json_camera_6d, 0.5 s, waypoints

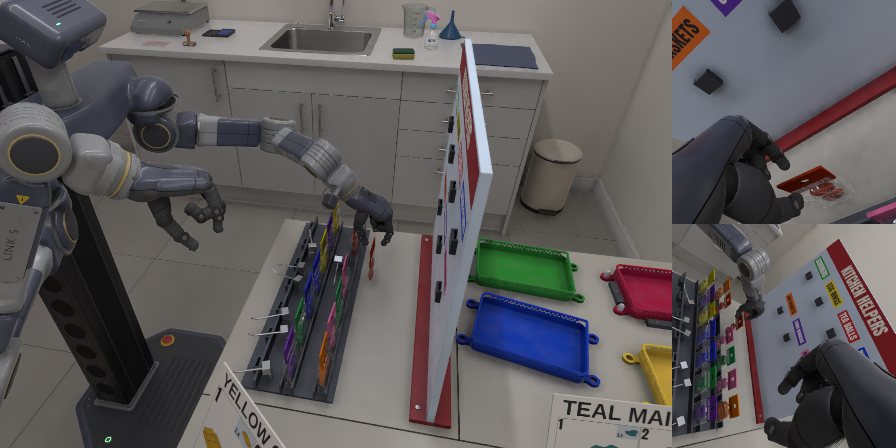R -187 12 645, 29 80 53, 69 -56 46, 15, tips 15 25 125, 15 67 126, 6 43 75, -10 40 66, -21 39 59. L 91 40 1066, 5 80 60, -99 -2 11, 15, tips 15 -26 124, 15 -67 125, 6 -44 71, -10 -40 63, -21 -40 57. Base. Camera 788, 0 -80 -60
{"right": {"position": [-0.187, 0.012, 0.645], "rotation": [-0.663, -0.238, 0.710, 0.691, -0.558, 0.459], "gripper": 0.015, "thumb": [0.015, 0.025, 0.125], "index": [0.015, 0.067, 0.126], "middle": [0.006, 0.043, 0.075], "ring": [-0.010, 0.040, 0.066], "little": [-0.021, 0.039, 0.059]}, "left": {"position": [0.091, 0.040, 1.066], "rotation": [-0.101, 0.602, -0.792, -0.993, -0.017, 0.114], "gripper": 0.015, "thumb": [0.015, -0.026, 0.124], "index": [0.015, -0.067, 0.125], "middle": [0.006, -0.044, 0.071], "ring": [-0.010, -0.040, 0.063], "little": [-0.021, -0.040, 0.057]}, "base": [0.000, 0.000, 0.000]}

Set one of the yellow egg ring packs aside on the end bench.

{"right": {"position": [-0.187, 0.012, 0.645], "rotation": [-0.663, -0.238, 0.710, 0.692, -0.557, 0.460], "gripper": 0.015, "thumb": [0.015, 0.025, 0.125], "index": [0.015, 0.068, 0.126], "middle": [0.006, 0.043, 0.075], "ring": [-0.010, 0.040, 0.066], "little": [-0.021, 0.039, 0.059]}, "left": {"position": [0.089, 0.028, 1.058], "rotation": [-0.101, 0.602, -0.792, -0.993, -0.017, 0.114], "gripper": 0.015, "thumb": [0.015, -0.026, 0.124], "index": [0.015, -0.068, 0.125], "middle": [0.006, -0.043, 0.074], "ring": [-0.010, -0.040, 0.065], "little": [-0.021, -0.039, 0.058]}, "base": [0.000, 0.000, 0.000]}
